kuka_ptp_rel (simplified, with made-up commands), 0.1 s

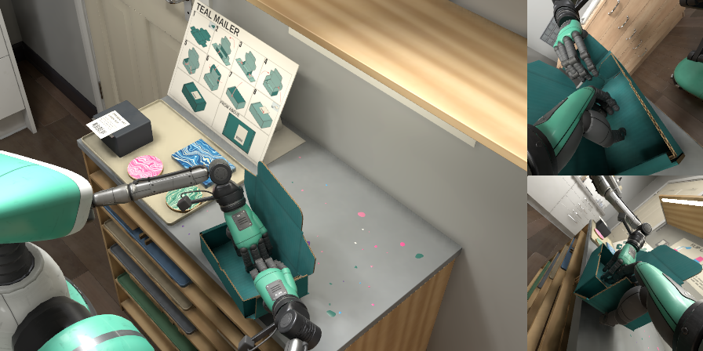R joints 22 43 -31 106 88 -44 -63, 478 -76 882, 34 36 -87, 19 88 44, 77, tips 15 1 125, 21 92 126, 4 95 126, -12 93 122, -28 95 107. L joints 49 19 -41 70 75 -81 -75, 522 52 838, 9 -3 -100, 20 98 -1, 36, tips 15 -21 124, 21 -72 125, 4 -72 125, -13 -73 121, -27 -75 109. Torso joints 284. Base. Camera -104 -717 2083, 47 53 -70, 75 -66 1

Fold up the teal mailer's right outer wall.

R: PTP_REL {A1 -2.20, A2 -0.75, A3 1.62, A4 0.44, A5 2.35, A6 1.95, A7 -3.47}
R: GRIP(93.9)
R: SET_thumb({thumb_x 0.2, thumb_y -1.7, thumb_z -0.6})
R: SET_little({little_x 0.1, little_y 1.7, little_z -1.1})
L: GRIP(39.9)
